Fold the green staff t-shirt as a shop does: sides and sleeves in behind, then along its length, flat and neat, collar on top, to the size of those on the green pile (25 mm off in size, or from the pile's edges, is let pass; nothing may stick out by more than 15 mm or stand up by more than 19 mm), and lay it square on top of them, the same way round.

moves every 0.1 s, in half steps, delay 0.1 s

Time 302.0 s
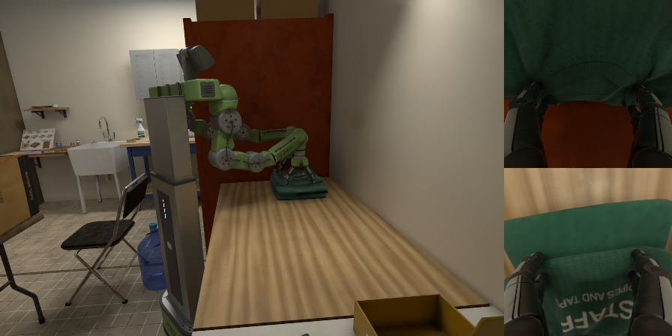C515 R560614601500600500400500505126t519426647i518573646m482574647r482426647e496574565 L557612663500597525400501496126t518574647i518426647m482426646r482574646e481544635

hold
R498502500
R498502502 Lt501497501
R499502504
R498502508500498500500r500501500 Li500506501
R497502512m500498501 Lt501497500
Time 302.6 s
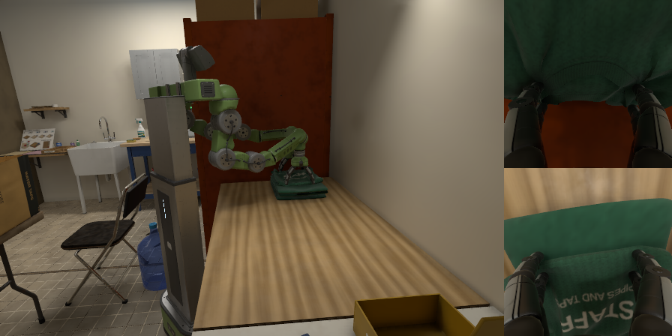C515 R560614602500600500400500505126t519426647i518574646m482574646r482426647e496574565 L557612663500597525400501496126t518574647i518426647m482426646r482574646e481544635

R496502518498498500500 Li500505501
R498502520498498500500 Li500505502
R498502520500498500500
R496502520500498500500i500501501m500498502
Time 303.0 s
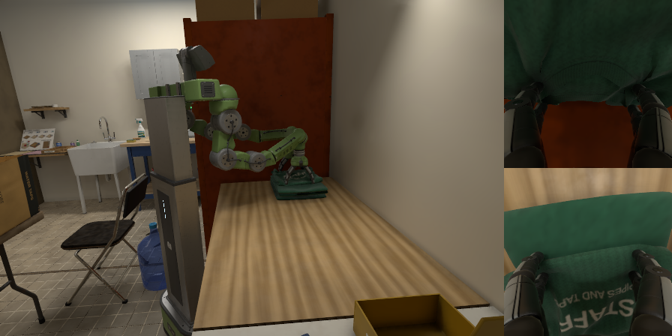C515 R560614605500600500400500503126t519426647i518574646m482574646r482426646e497573567 L557613663500597525400501496126t519574646i518426646m482426646r482574646e481544635

R496502520500498500500
R496502520500498500500
R496502520i500499500m500498501
R495502522500498500500r500501501 Lt500497501
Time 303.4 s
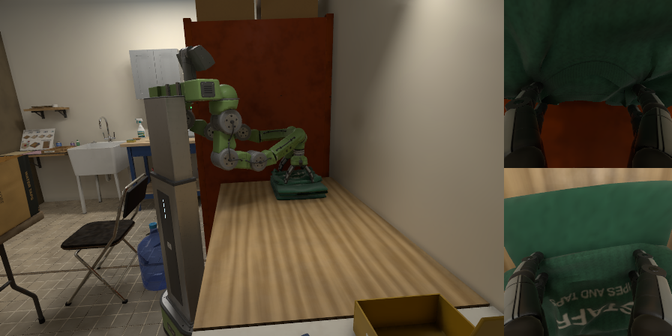C515 R560614608500600500400500502126t519426647i518575647m482574647r482426646e498573569 L557612663500597525400501496126t519574646i518426646m482426646r482574646e481544635

R497504522i500499500 Lt500497502
R498504520i500499500
R496504520500498500500m500498500 Li500506503
R496504520i500499500
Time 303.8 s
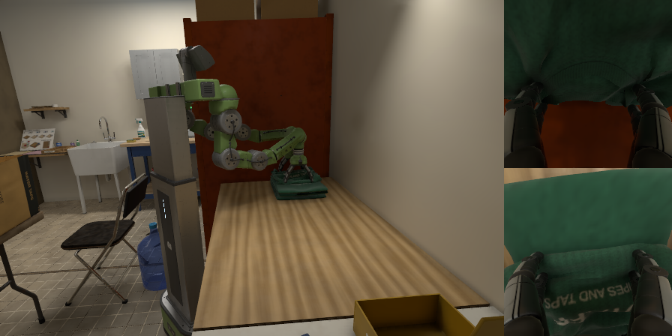C515 R560614612500600500400500501126t519426647i518574647m482574647r482425647e499573571 L557612663500597525400501496126t518574647i518426646m482426646r482574646e481544635

R495504522500498500500
R495504522r500502501
R495504522500498500500
R496504520r500503501 Li500506502
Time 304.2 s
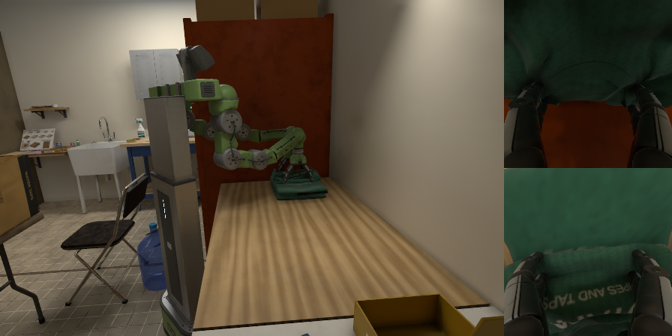C515 R560614615500600500400500500126t519426647i518574647m482574647r482425646e500573572 L557612663500597525400501496126t518574647i518426647m482426646r482574646e481544635

R497504516500498500500 Lt501498501
R497504512
R496504509
hold
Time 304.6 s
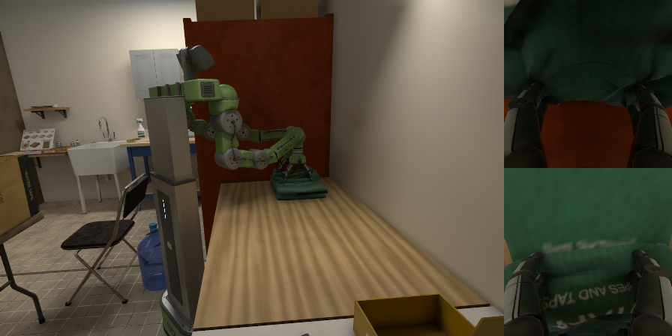C515 R560614618500600500400500499126t519426647i518574647m482574646r482426647e501572574 L557612663500597525400501496126t518574647i518426647m482426646r482574646e481544635

Rm500499501 Li500505501
Rr500503501
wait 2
Lt500497500
R496504501
R497504497
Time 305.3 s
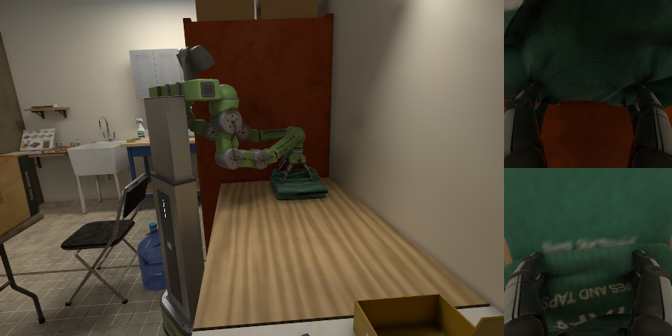C515 R560614618500600500400500499126t519426647i518574647m482574647r482426647e501572574 L557612663500597525400501496126t518574646i518426646m482426646r482574646e481544635

R497504493m500499500
R496504489
R497504485
R498504481498502500500 Li500506502
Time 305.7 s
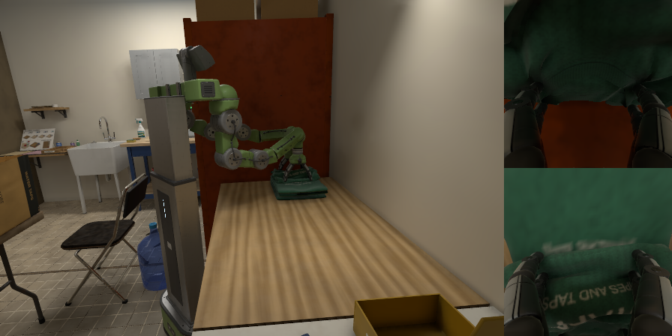C515 R560614617500600500400500499126t519426647i518574647m482574647r482426647e500573572 L557613663500597525400501496126t518574646i518426646m482426646r482574646e481544635

R498502479i500500499 Lt501497502i500505503
R498502479
R498502481i500501500r500501500 Li500506503
R498502483i500501500
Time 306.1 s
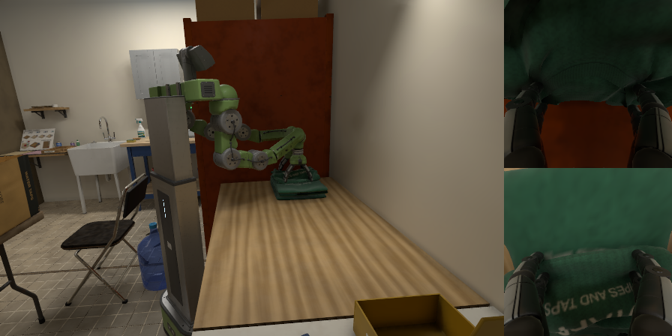C515 R560614613500600500400500500126t519426647i518573646m482575646r482428647e499573570 L557612663500597525400501496126t519574647i518426647m482426646r482574646e481544635

R498502481498502498500r500499500
R500502482m500498501
R500502482r500498499
R498502481500500500500m500497501
